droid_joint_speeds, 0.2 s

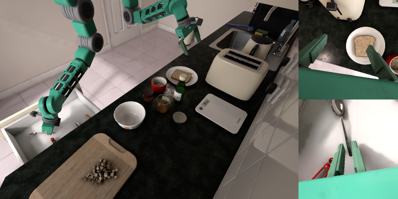R joints 73 -38 16 94 -3 -71 -93, 3 -519 10, -26 -31 -91, -76 64 0, 18. L joints -6 -53 53 118 122 116 135, 356 277 352, 41 28 -87, -5 -94 -33, 104. Torso joints 533. Base. Camera 706 -498 784, -44 52 -73, 75 67 2

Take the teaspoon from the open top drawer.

[0.00, 0.04, -0.02, -0.06, -0.03, 0.05, 0.00, 0.83, 0.00, 0.00, 0.00, 0.00, 0.00, 0.00, 0.00, 0.00, 0.000, 0.000, 0.000, 0.00]
